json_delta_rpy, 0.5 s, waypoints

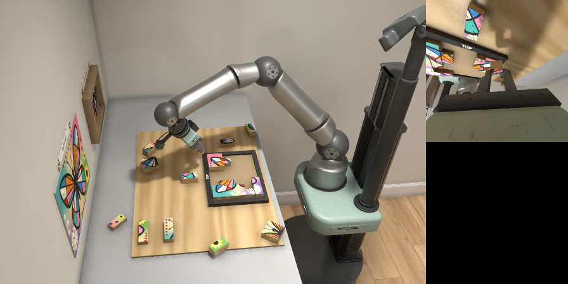R 529 0 107, -44 -29 -85, 54 -84 1, 26. Base. Camera 597 1153 1066, -8 -77 -63, -100 10 1

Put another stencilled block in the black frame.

{"arm": {"position": {"x": -96.2, "y": 30.0, "z": -14.2}, "rotation": {"roll": 0.4, "pitch": 0.4, "yaw": -31.2}, "grip": 0.18}, "base": {"forward": 0.0, "left": 0.1, "turn_left": 0.0}}
